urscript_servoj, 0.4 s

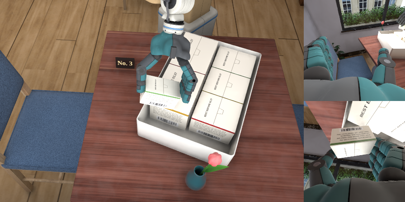R joints 4 60 93 33 -79 -44, 485 -664 252, 30 -42 -86, 68 73 -12, 113, tips 0 -72 181, 43 67 183, 14 67 183, -14 67 183, -43 67 183. L joints 26 25 57 110 -62 -7, 686 201 285, 56 -83 -10, -83 -55 -8, 156, tips 0 97 180, 43 -93 183, 14 -93 183, -14 -93 183, -43 -93 183. Torso joints 649. Camera 843 -1042 952, -41 38 -83, 66 75 1
servoj([0.0756, 1.0441, 1.6265, 0.5835, -1.3848, -0.7592]) # right
rq_move(70) # right
set_thumb([0.000, -0.072, 0.181]) # right
set_index([0.043, 0.067, 0.183]) # right
set_middle([0.014, 0.067, 0.183]) # right
set_ring([-0.014, 0.067, 0.183]) # right
set_little([-0.043, 0.067, 0.183]) # right
servoj([0.4621, 0.4350, 0.9938, 1.9282, -1.0765, -0.1283]) # left
rq_move(0) # left
set_thumb([0.000, 0.097, 0.180]) # left
set_index([0.043, -0.093, 0.183]) # left
set_middle([0.014, -0.093, 0.183]) # left
set_ring([-0.014, -0.093, 0.183]) # left
set_little([-0.043, -0.093, 0.183]) # left
set_torso([0.649])

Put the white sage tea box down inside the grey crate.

servoj([0.3338, 0.8469, 1.3672, 0.4498, -1.3365, -0.6495]) # right
rq_move(95) # right
set_thumb([0.000, -0.063, 0.181]) # right
set_index([0.043, 0.063, 0.184]) # right
set_middle([0.014, 0.062, 0.184]) # right
set_ring([-0.014, 0.063, 0.184]) # right
set_little([-0.043, 0.063, 0.184]) # right
servoj([0.4605, 0.4346, 0.9977, 1.9280, -1.0775, -0.1274]) # left
